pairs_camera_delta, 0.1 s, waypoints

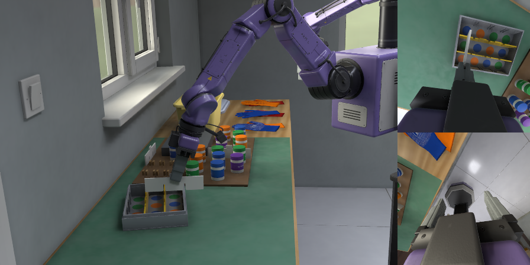R 462 -237 2041, 5 96 28, 82 -20 53, 94. L -60 115 1311, -30 92 25, -7 -28 96, 3. Base. Camera 604, -5 -96 -28

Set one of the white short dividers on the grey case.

R: position x=+1 y=+1 z=+5 rotation rx=-0.3 ry=+0.0 rz=+0.0 | L: position x=+0 y=-3 z=+5 rotation rx=-0.6 ry=+0.3 rz=-0.2 grip=-3 | base forward=+1 left=+0 turn_left=-0.2
